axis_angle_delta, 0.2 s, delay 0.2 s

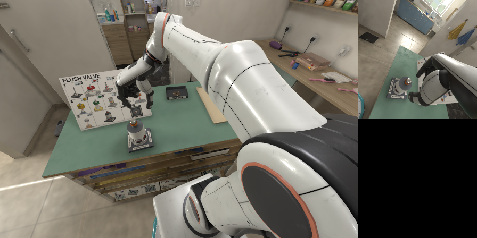R 460 130 270, 1 1 -100, 42 91 2, 37, tips 21 26 177, 22 107 178, 9 62 105, -14 57 94, -31 55 85. Camera 14 128 647, 62 -25 -75, -37 -93 0

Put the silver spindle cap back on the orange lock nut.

done
